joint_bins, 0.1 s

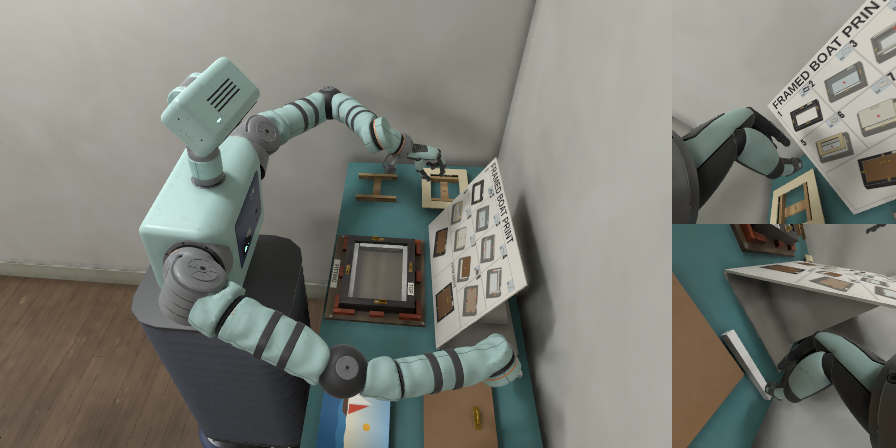R joints 68 32 -53 43 119 -63 -74, 667 -149 40, 40 0 -92, 0 100 0, 13, tips 13 21 105, 13 57 105, 6 36 62. L joints 49 72 -35 129 64 -100 103, 511 277 223, 34 6 -94, -92 -19 -34, 12, tips 13 -22 104, 12 -57 106, 5 -36 62. Torso joints 281. Base. Camera 404 -717 1017, -12 70 -70, 99 12 -4

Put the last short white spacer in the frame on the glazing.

127 127 128 126 128 128 126 40 128 128 128 128 128 128 128 128 128 128 128 128 128 128 128 128 39 128 128 128 128 128 128 128 128 128 128 128 128 128
